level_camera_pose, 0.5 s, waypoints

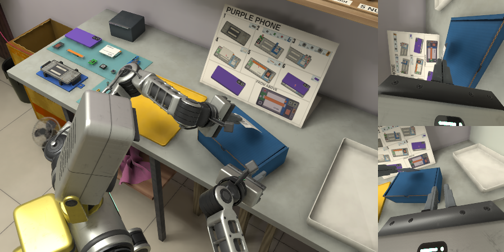R 190 817 588, 59 42 68, 76 0 -66, 16. L 147 797 765, 70 57 43, -45 82 -35, 0. Base. Camera 973, 1 73 68, 100 -1 0
R547704397559542568576500434016 L537699441570557543455582465000 B500500500

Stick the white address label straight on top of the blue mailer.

R548705397560542568575500434017 L537704442570556544456582465000
